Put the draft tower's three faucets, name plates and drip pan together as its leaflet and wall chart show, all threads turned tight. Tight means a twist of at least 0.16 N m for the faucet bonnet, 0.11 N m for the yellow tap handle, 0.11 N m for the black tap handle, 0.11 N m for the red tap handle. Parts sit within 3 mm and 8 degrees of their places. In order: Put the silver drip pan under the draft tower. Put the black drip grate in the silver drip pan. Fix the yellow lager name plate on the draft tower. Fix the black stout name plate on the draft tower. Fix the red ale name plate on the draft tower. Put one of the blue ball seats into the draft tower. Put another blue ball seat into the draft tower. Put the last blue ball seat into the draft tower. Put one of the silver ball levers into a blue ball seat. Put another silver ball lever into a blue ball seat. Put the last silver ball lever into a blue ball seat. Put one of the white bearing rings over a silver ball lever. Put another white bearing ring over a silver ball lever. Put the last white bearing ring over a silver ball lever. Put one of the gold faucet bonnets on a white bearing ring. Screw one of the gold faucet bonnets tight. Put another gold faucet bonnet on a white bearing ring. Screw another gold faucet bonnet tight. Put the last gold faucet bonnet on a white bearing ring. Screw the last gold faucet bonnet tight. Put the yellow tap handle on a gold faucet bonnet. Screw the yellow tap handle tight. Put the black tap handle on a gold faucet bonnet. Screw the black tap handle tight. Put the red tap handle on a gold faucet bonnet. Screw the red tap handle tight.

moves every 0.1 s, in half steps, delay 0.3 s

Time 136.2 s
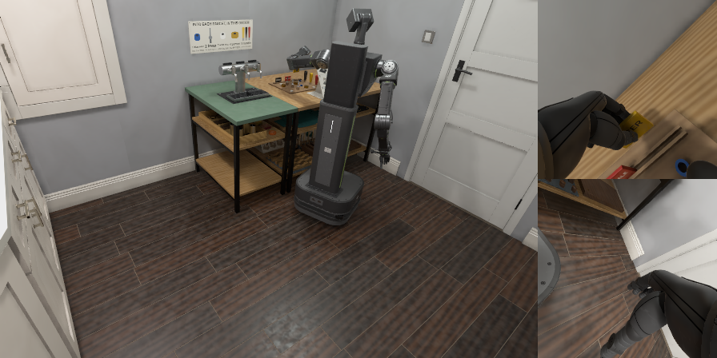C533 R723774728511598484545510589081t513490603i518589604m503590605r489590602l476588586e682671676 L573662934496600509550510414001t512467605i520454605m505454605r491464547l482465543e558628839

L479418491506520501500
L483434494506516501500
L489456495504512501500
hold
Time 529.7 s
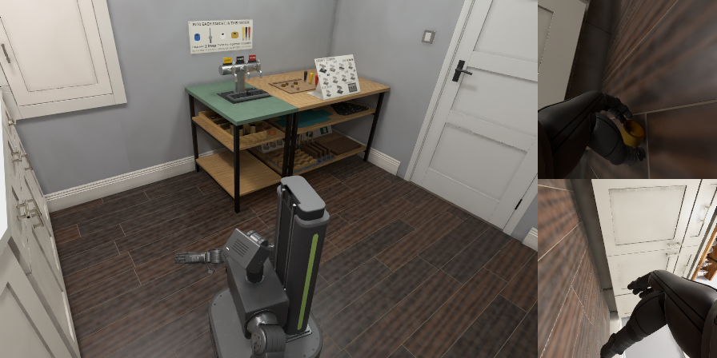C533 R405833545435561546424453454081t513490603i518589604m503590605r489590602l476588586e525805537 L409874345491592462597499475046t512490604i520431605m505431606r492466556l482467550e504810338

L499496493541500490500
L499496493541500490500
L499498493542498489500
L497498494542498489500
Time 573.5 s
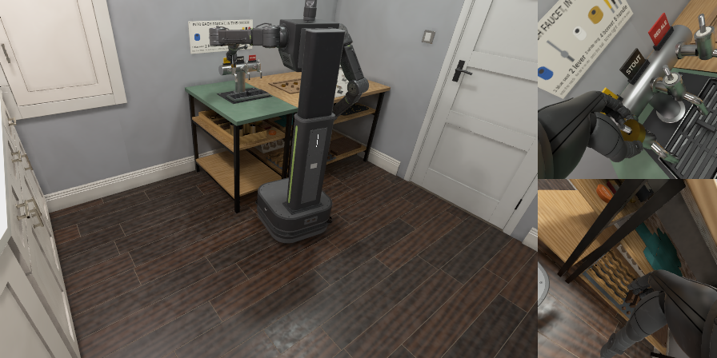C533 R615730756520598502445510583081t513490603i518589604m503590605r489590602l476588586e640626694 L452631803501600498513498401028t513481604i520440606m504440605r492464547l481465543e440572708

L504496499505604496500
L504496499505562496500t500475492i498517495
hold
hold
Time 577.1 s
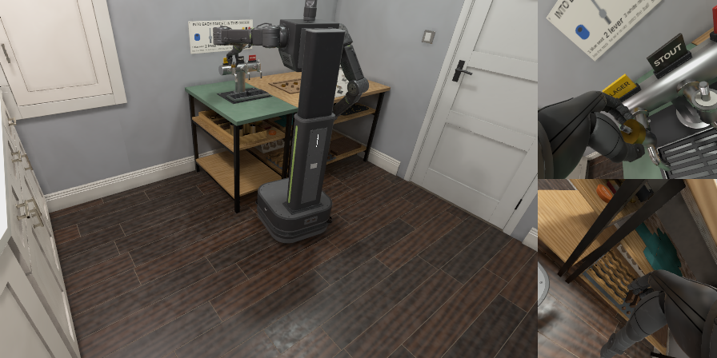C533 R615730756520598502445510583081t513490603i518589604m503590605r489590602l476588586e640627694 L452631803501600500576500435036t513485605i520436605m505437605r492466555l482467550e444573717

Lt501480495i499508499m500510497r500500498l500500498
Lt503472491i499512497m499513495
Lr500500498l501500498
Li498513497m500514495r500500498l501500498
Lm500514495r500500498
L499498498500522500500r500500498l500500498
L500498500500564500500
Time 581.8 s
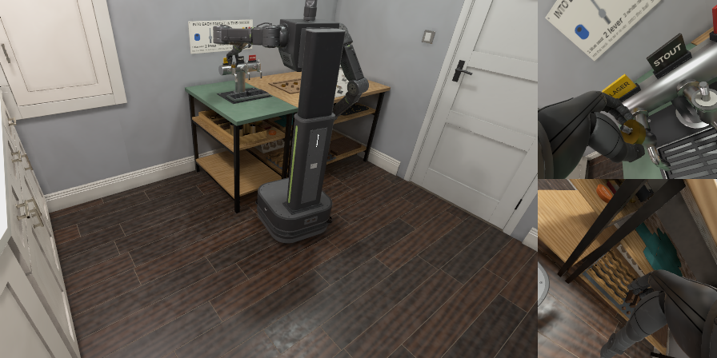C533 R615730756520598502445510583081t513490603i518589604m503590605r489590602l476588586e640626694 L452631803501600500576499435038t513486605i520435605m505435606r492466556l482467549e444572717

Lt500494500i500505500m500506500
Lt500498499i500501499m500502499
Lt501487497i500506499m500506498r500500499l501500499
Lt502477493i499510498m499511496r500500497l501500498
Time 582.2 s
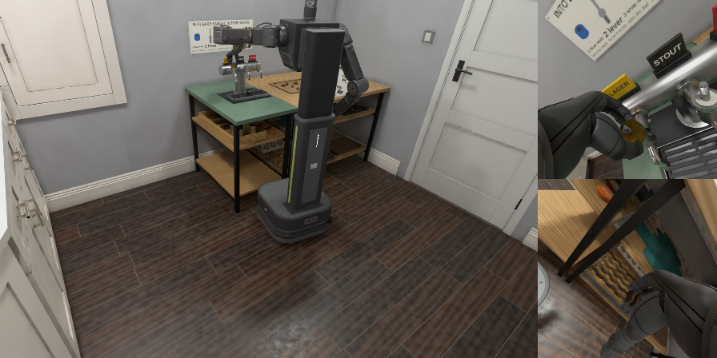C533 R615730756520598502445510583081t513490603i518589604m503590605r490590602l476588586e640626694 L452631803501600500576499435032t513483605i520439605m505439606r492466556l482468550e444572717

Lt503472491i499513497m499513495
Ll501500498
Lt503473491i498513497m500514495r500500498l501500498
Lr500500498
L499498498500530500500r500500498l500500498
L501498497500574500500
L501498497500612500500r500500498l500500498e472492444
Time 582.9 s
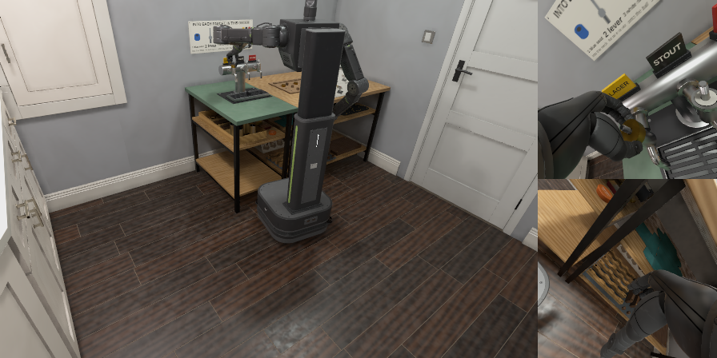C533 R616730756520598502445510583081t513490603i518589604m503590605r489590602l476588586e640626694 L452631803501600500576499434028t512481604i520440605m505440605r492466552l483467547e444572717

L501500497502630499500
L501500497502634499500
L501498497504630499500t501473491i499514496r500499498l500499499
L499498498504626499500
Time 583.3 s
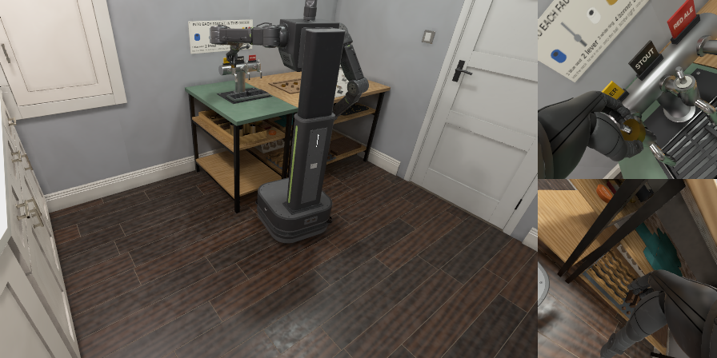C533 R615729756520598502445510583081t513490603i518589604m503590605r489590602l476588586e640626694 L452631803501600498541498409028t514481604i520440605m505440605r492467550l482467545e442572712

L500498500503630497500
L502498499505624496500
L504498499505588494500
L504498499505546496500
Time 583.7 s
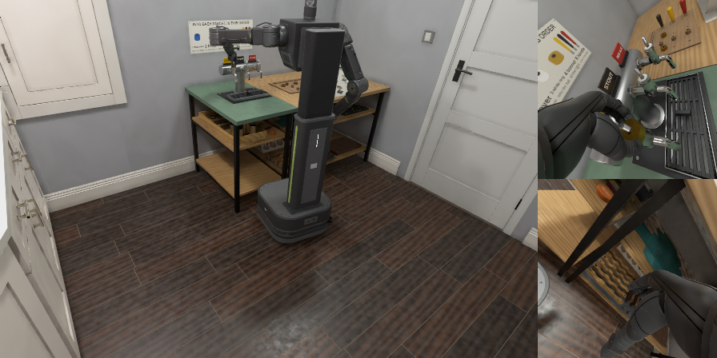C533 R616730756520598502445510583081t513490603i518589604m503590605r489590602l476588586e640626694 L452631803499600498468498405028t514481604i520440605m505440605r492466548l482466544e441573709

hold
hold
hold
Lt500476492i498512497m500512496r500499499
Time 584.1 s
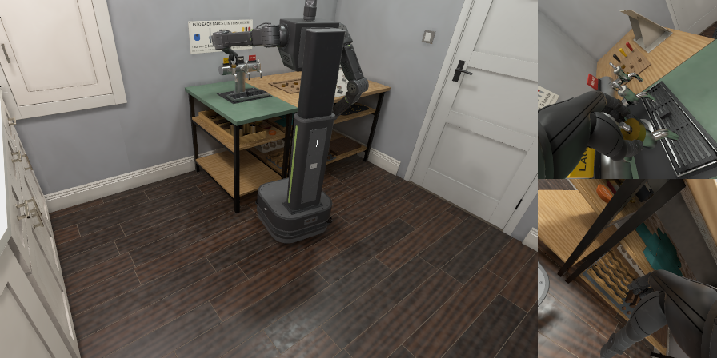C533 R615730756520598502445510583081t513490603i518589604m503590605r489590602l476588586e640626694 L452631803501600500428501431028t514481604i521440605m505440605r492466548l482466544e445578717

Lt500489498i499506499m500506499
Lt500501500i500499500m500499500r500501500
Lr500501501
L503498497t500501500i500498500m500498500
Lt500501500i500498500m500498500
Lt500503500i500496500m500496500
Lt500504500i500498500r500500502l500501502
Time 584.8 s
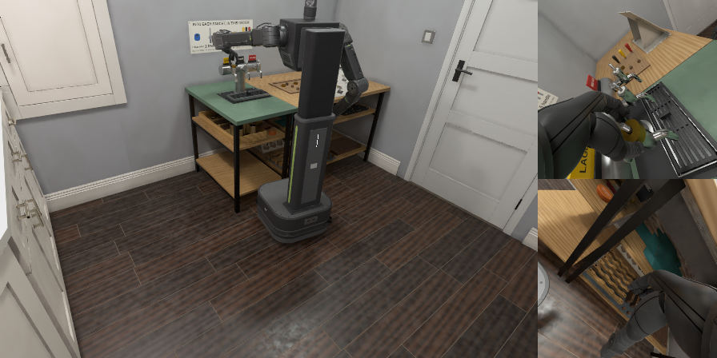C533 R615730756520598502445510583081t513490603i518589604m503590605r490590602l476588586e640626694 L452631803501600500428501431032t514483605i520439605m505439606r492466548l482466544e445578717

Lt499502500m500498500r500499504l500501504
Lr500500504
hold
L499498498498468501500t500499500r500500502l500500501e486484481
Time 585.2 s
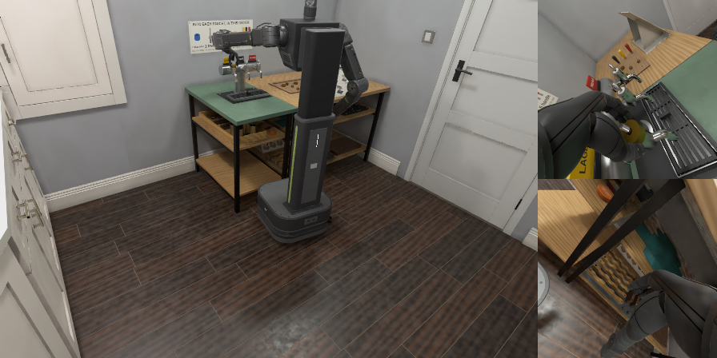C533 R615730756520598502445510583081t513490603i518589604m503590605r489590602l476588586e640626694 L452631803501600500428501431039t513487605i520435605m505435606r492466549l482467545e445578717

L497500499498422501500l500500501
L499498498498388501500r500500502l500500501
L503498497500376500500l501500501
L508496498502374499500l501500501e487472479
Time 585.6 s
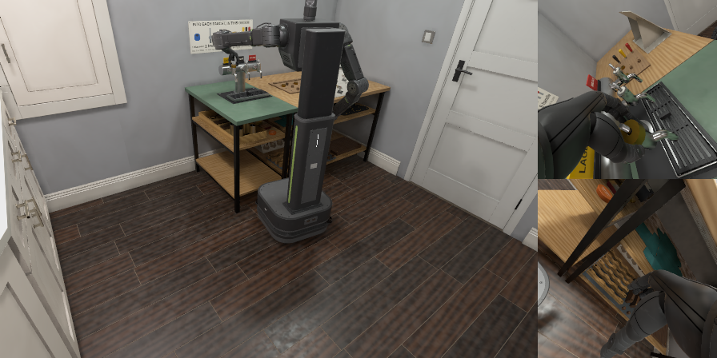C533 R615730756520598502445510583081t513490603i518589604m503590605r489590602l476588586e640626694 L452631803500600500430500428039t513487605i520435605m505435606r492466553l482467548e445578716

L508496500504368499500r499500501l500500501e499494496
L505496503504362501500e511508522
L501496504505358503500i499500500e524502551
L499494503503376503500
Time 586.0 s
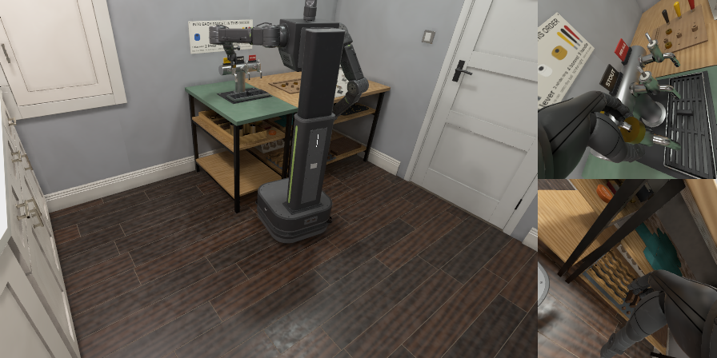C533 R616730756520598502445510583081t513490603i518589604m503590605r489590602l476588586e640626694 L452632802500600497500497400038t513486605i520435605m505435606r492466555l483467549e440571709

L500494500503420503500
hold
hold
hold
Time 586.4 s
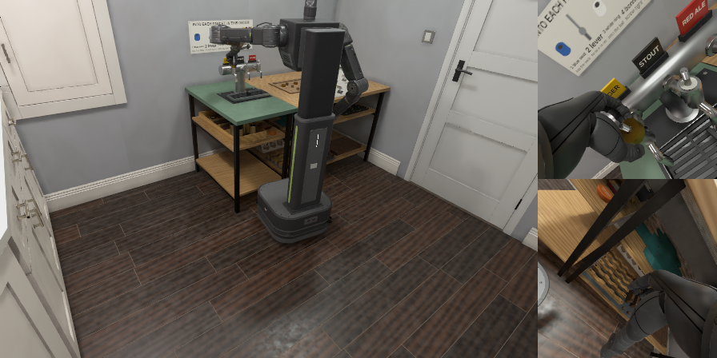C533 R615730756520598502445510583081t513490603i518589604m503590605r489590602l476588586e640626694 L452632803502600499564498423039t513486605i520435605m505435606r491466555l482467550e443571714

hold
Lt500497500i500502500m500503500
L502498499t500495500i500505500m500506500
Lt500495500
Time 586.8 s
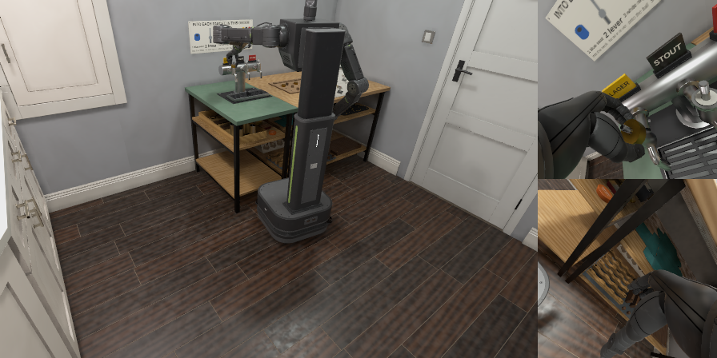C533 R615730756520598502445510583081t513490603i518589604m503590605r489590602l476588586e640626694 L452631803501600500575500434039t513486605i520435605m505435606r491466555l482467550e444572717

Lt500499500i500505500m500506500
Lt500495499i500502500m500503499
Lt501485496i500506498m500507497r500500498l501499499
Lt502475492i499511497m500511495l501500498
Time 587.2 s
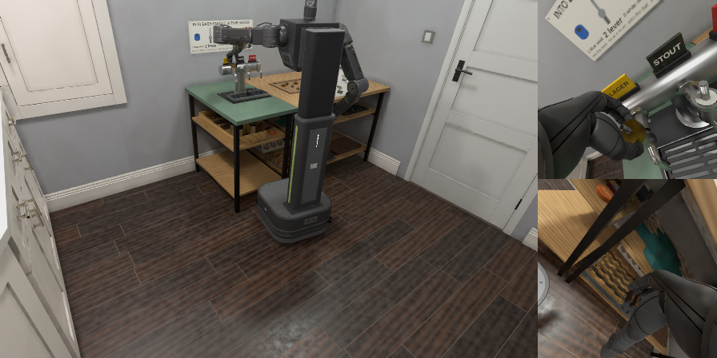C533 R615730756520598502445510583081t513490603i518589604m503590605r489590602l476588586e640626694 L452631803501600500575500434032t513484605i520439606m505440606r491466555l482467550e444572717

Lt503472491i499513497m500512495r500500497l501500498
Li498513497m500513495l501500498
Lr500500498l501500498
L502498499500504500500r500500498l500500498
L501498497500540500500r500500498l500500498
L501498497500586500500e476488455
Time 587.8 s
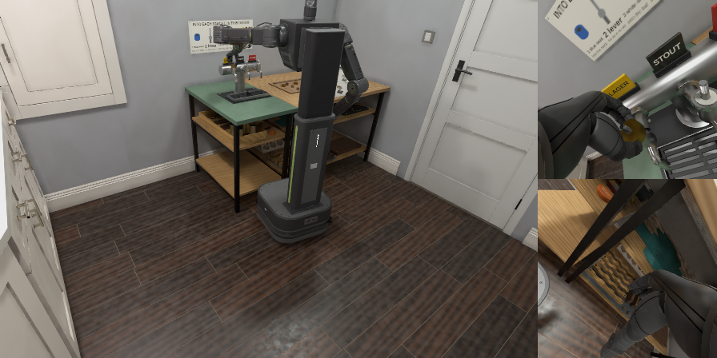C533 R615730756520598502445510583081t513490603i518589604m503590605r489590602l476588586e640626694 L452631803501600500575500434029t512482604i520440605m505440605r491466552l483467547e444572717

L501498497500620500500r500499498l500499498
L501500497502632499500
L501498497502632499500
L501498497504628499500i499514496m500514495r500499498l500499499
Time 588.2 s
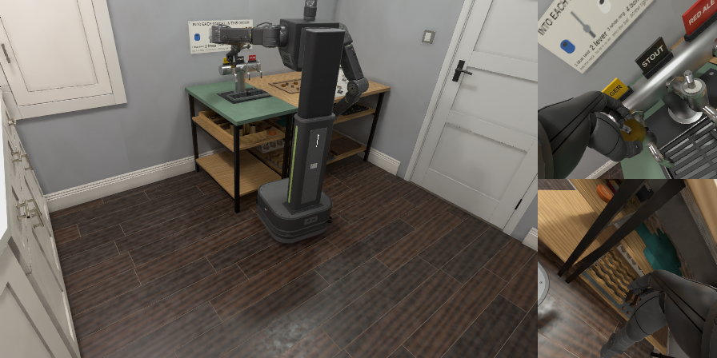C533 R615730756520598502445510583081t513490603i518589604m503590605r490590602l476588586e640626694 L452631803501600499553499415028t513481604i520440605m505440605r492466550l482467545e443571714

L499498498504628499500
L502498499503634497500
L504498499505614496500
L506498498505574494500
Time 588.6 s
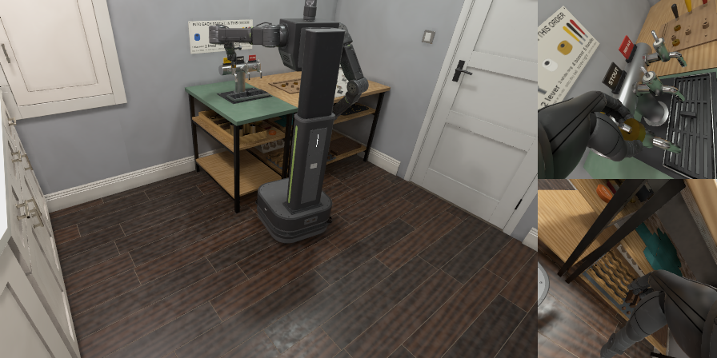C533 R615730756520598502445510583081t513490603i518589604m503590605r489590602l476588586e640626694 L452631803500600498480498402028t514481604i520440605m505440605r492465548l482466543e440571709

hold
hold
hold
hold
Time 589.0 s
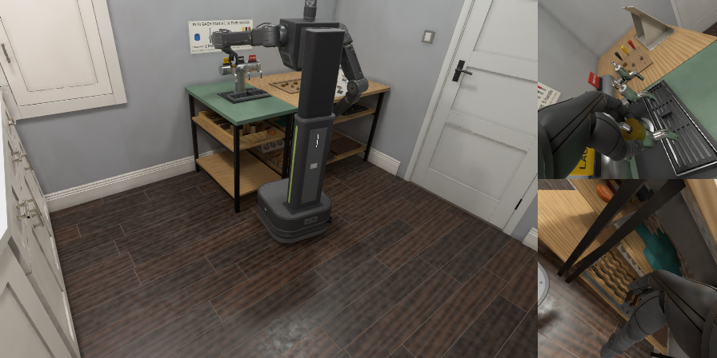C533 R615730756520598502445510583081t513490603i518589604m503590605r489590602l476588586e640626694 L452631803501600500429500429028t514481604i521440605m505441605r492465547l482465543e445577716

L503498497500500500500t500480494i498510498m500510497
Lt500493498i499503499m500503499
Lt500501500i500499500m500499500
Lt500501500i501499500m500499500
Lt500501500i501498500m500498500
Lt501501500i500498500m500498500
Lt501503500i500497500m500496500
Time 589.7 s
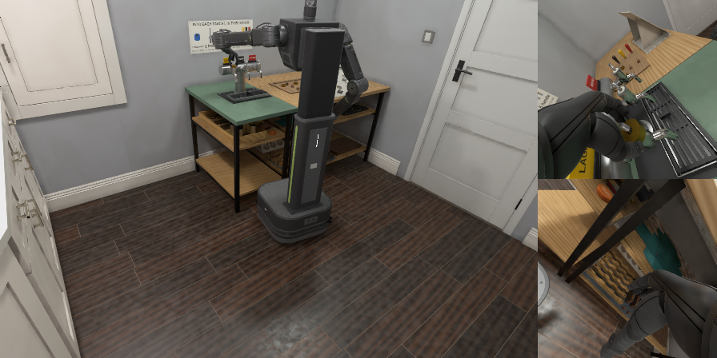C533 R615730756520598502445510583081t513490603i518589604m503590605r489590602l476588586e640626694 L452631803501600500428501431032t514483604i520438605m505439605r492465547l482465543e445578717

Li500499500m500498500
L502498499500492500500t500503500r500500501l500500501
L499498498499454503500t499501500e480482469
L499498498499410503500i499500500r500501505l500502504
L501498497498384501500t499499500r500501504l500501503
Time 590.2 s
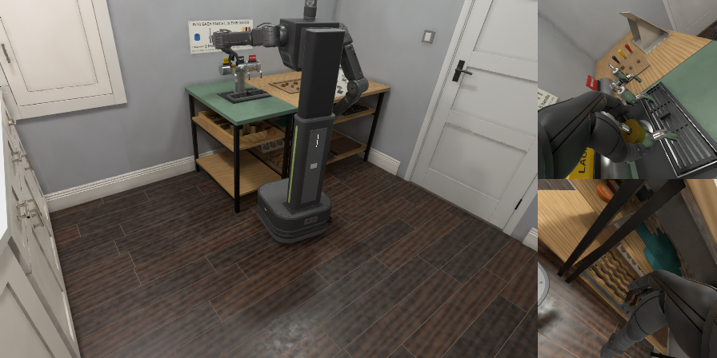C533 R615730756520598502445510583081t513490603i518589604m503590605r489590602l476588586e640626694 L452631803501600500428501431038t514486604i521436605m505435605r492465547l482465543e445578717

L505496496502380499500t499499500l501502503
L507498496502378499500r500500502l501501502e490476482
L506498498504370499500l501501502e501494502
L503496501504362501500r500500502
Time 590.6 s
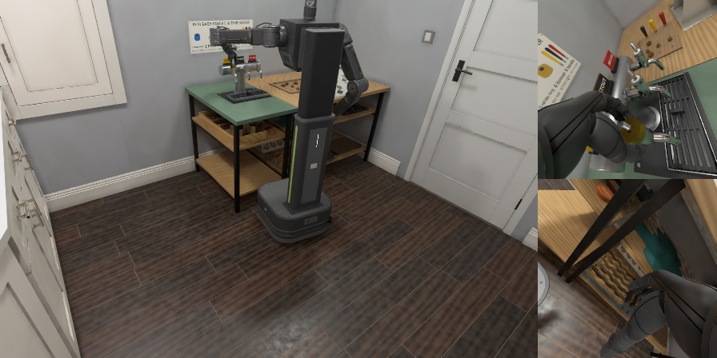C533 R615730756520598502445510583081t513490603i518589604m503590605r489590602l476588586e640626694 L451632803499600498469498405038t513487604i520436605m505436605r492466552l481467546e441573711

L499494504504358501500e529500558
Re502500499 L499494503503384503500r500500501l500499501
L500496500503428503500e521496541
Lr500500501
